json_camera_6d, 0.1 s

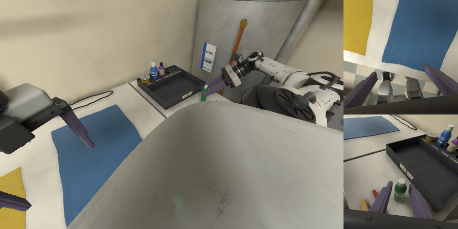R 177 -123 703, -76 44 47, 1 -71 70, 44. L -235 113 274, 0 70 71, 46 -63 62, 128. Base. Head -63 45. Camera 476, 0 -70 -71
{"right": {"position": [0.177, -0.123, 0.703], "rotation": [-0.644, -0.543, -0.539, 0.014, -0.713, 0.701], "gripper": 0.044}, "left": {"position": [-0.235, 0.113, 0.274], "rotation": [-0.889, -0.326, 0.322, 0.458, -0.633, 0.624], "gripper": 0.128}, "base": [0.000, 0.000, 0.000], "head": [-1.093, 0.792]}

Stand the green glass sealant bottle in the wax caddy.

{"right": {"position": [0.177, -0.123, 0.703], "rotation": [-0.644, -0.543, -0.539, 0.014, -0.713, 0.701], "gripper": 0.004}, "left": {"position": [-0.235, 0.113, 0.275], "rotation": [-0.889, -0.326, 0.322, 0.458, -0.633, 0.624], "gripper": 0.128}, "base": [0.000, 0.000, 0.000], "head": [-1.092, 0.792]}
